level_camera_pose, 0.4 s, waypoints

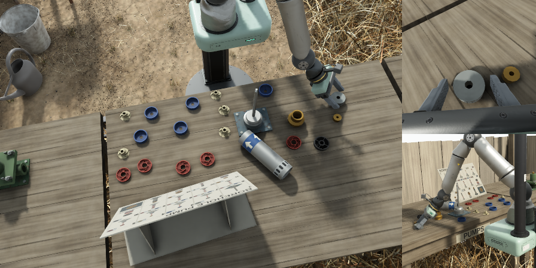R 422 1098 685, 65 71 -27, -38 0 -92, 70. Base. Camera 1124, -7 89 45, 100 8 0
R605774421565571473462500408070 B500500500

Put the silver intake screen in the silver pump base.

R606775421566571473463500407070
